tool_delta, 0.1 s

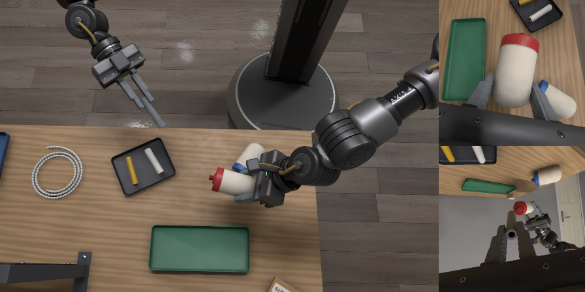R -176 705 359, 57 41 -71, 75 10 65, 17. L 52 776 174, -59 81 0, 23 16 96, 54. Camera 903, 0 94 33, 100 0 0

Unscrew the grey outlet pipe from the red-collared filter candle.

R518462528507513508483 L469491517506490488490
